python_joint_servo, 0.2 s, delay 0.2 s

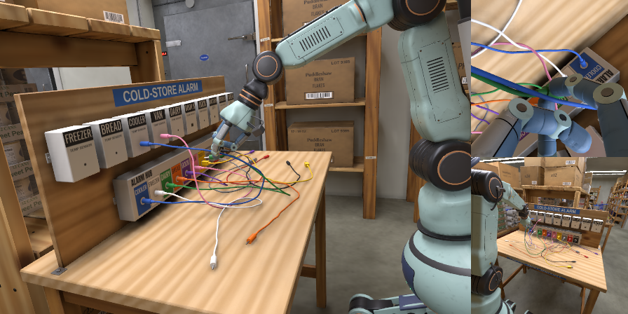R joints -15 -6 108 7 30 -16, 506 148 172, 53 24 -82, 74 34 58, 17, tips 0 28 100, 11 2 142, -11 2 142. Torso joints 81. Base. Camera 166 853 371, 37 -89 -26, -93 -36 -8
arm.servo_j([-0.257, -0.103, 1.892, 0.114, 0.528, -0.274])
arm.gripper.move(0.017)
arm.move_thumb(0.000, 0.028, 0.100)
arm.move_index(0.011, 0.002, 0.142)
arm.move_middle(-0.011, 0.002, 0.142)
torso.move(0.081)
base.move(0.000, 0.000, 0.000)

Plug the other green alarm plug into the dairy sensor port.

arm.servo_j([-0.121, -0.071, 1.706, 0.063, 0.672, -0.152])
arm.gripper.move(0.003)
arm.move_thumb(0.000, 0.028, 0.101)
arm.move_index(-0.003, -0.001, 0.134)
arm.move_middle(0.005, 0.000, 0.134)
